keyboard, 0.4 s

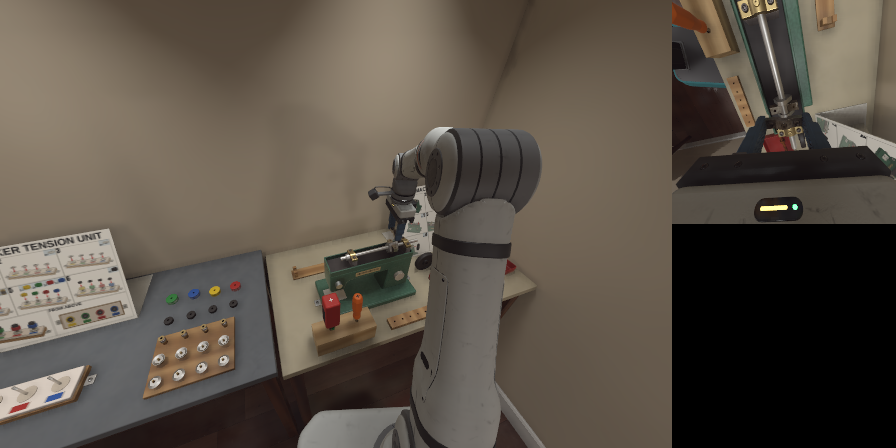R 192 495 595, 0 100 0, -18 0 98, 49. Base. Camera 767, 0 62 79, 100 0 0

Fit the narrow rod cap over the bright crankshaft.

> f14 q5 x12
